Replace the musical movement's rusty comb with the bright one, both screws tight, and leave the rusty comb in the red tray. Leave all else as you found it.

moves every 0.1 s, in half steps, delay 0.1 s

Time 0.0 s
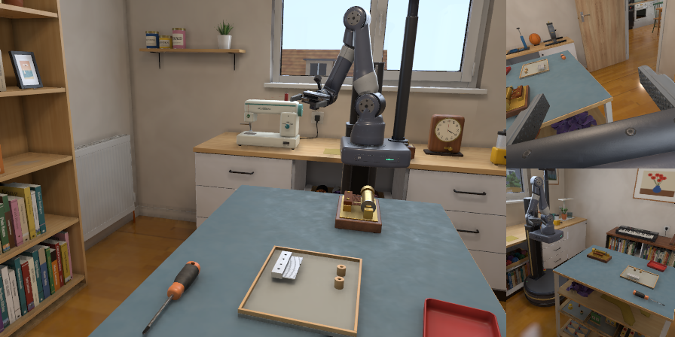C515 R550536651443508419418487556110e606450686

hold
B500498500
B501494501
B502488503
B503481504
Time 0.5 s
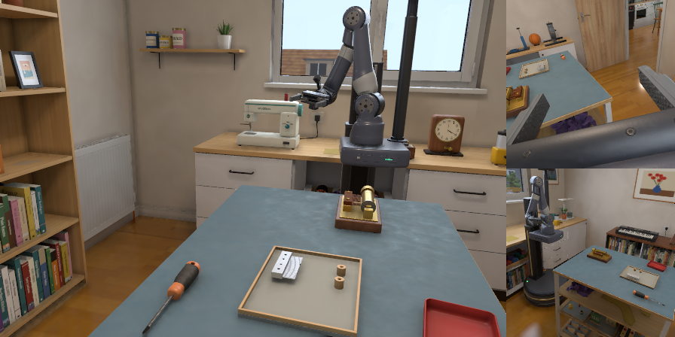C515 R548536651443508418418487556110e603450686

B503475505
B504469506
B505464507
B506459507
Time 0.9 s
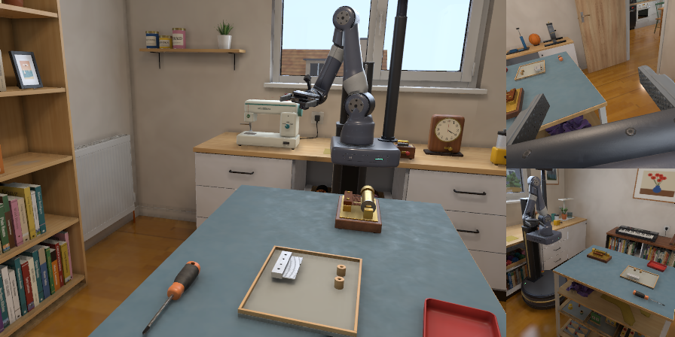C515 R535536650444508417417487554110e590450686

B506453509
B507448510
B508445511
B508442511
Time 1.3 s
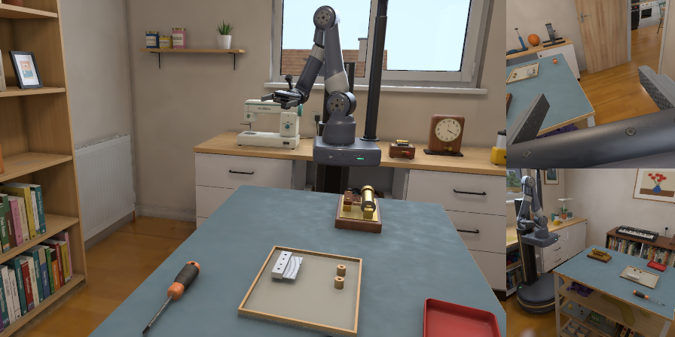C515 R514536649447508416416487552110e567450686

R499500498 B509438512
B509434512
B510433513
B510430514
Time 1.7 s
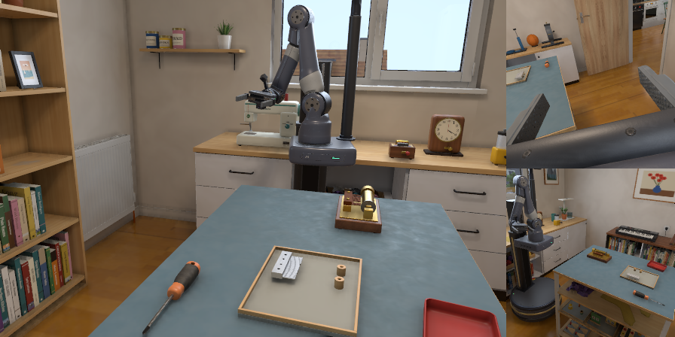C515 R487536646450508414414487549110e539450685

B510429514
B510428513
B510429513
B510428514
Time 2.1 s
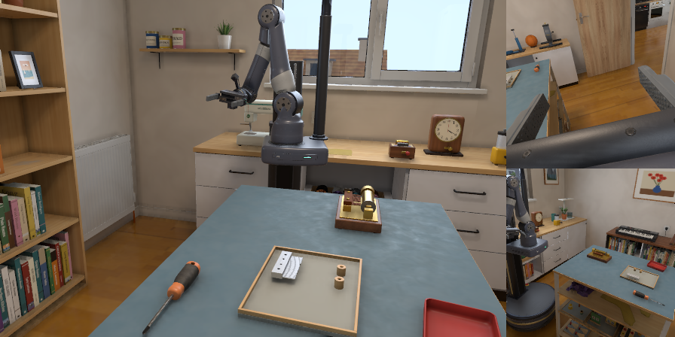C515 R457536641454508412412487545110e507450683

B510429514
B510431513
B510434513
B510435513
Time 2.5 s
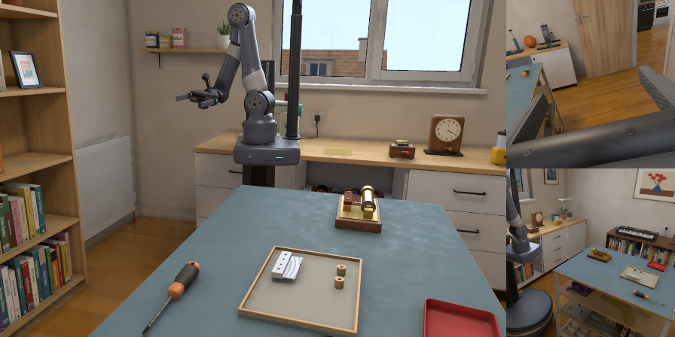C515 R428536635457508410410487541110e477450679

B509438512
B508442511
B507447510
B507450509
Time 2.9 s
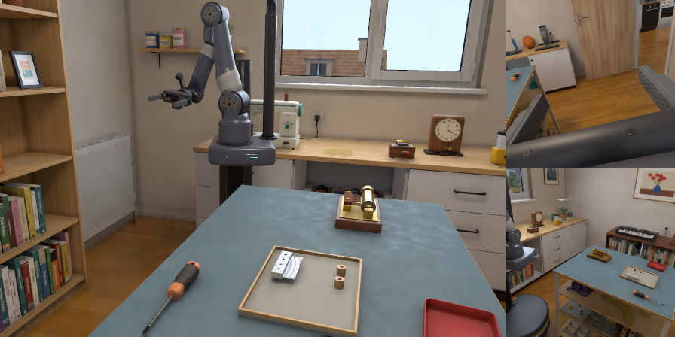C515 R404536629461508408408487538110e451450675

B506455509
B506460508
B505466506
B504472505
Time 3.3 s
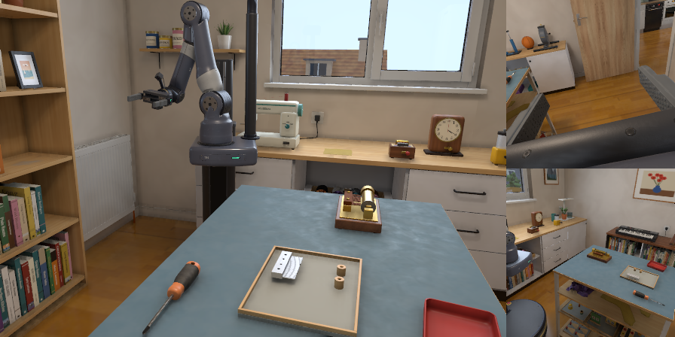C515 R387536625463508408408487536110e433450671

B503477505
B502483504
B501489502
hold
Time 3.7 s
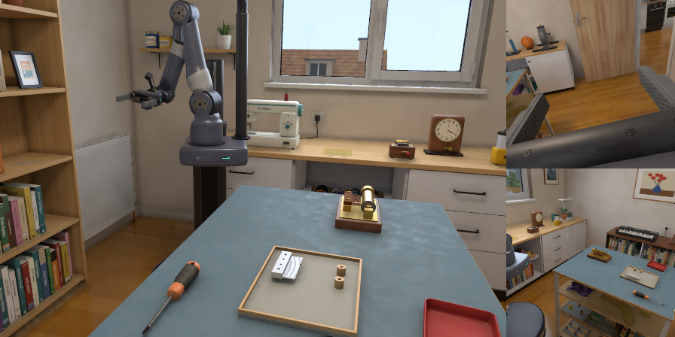C515 R380536623464508407407487535110e426450670

hold
hold
hold
hold
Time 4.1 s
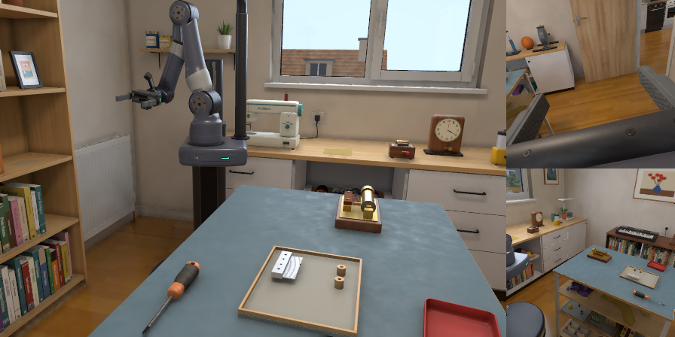C515 R380536623464508407407487535110e426450670

B501499502
B503496507
B506490515
B509484524
B512480532
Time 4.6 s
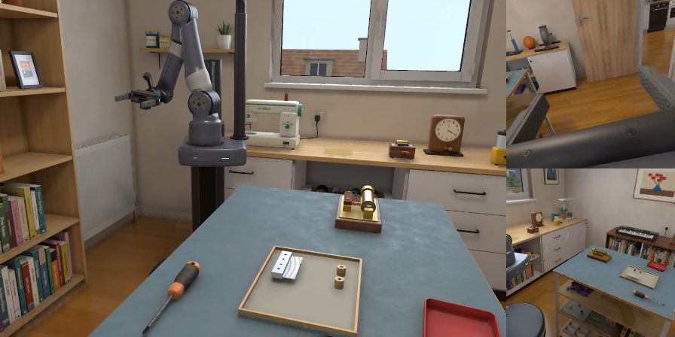C515 R379536619467508406406487532110e422450666

B516475539
B519471546
B522466554
B524463560
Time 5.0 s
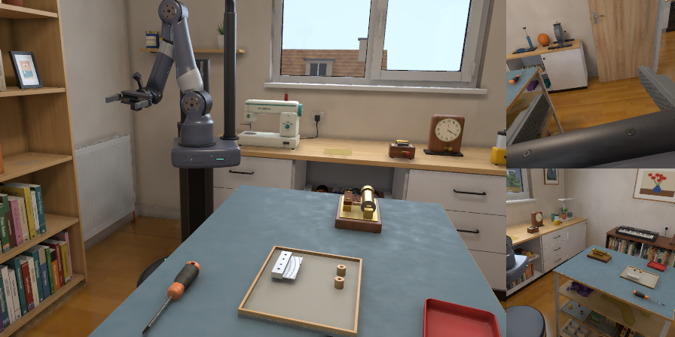C515 R376536602479508403403487520110e412450654

B526460565
B529457570
B531454574
B533452578
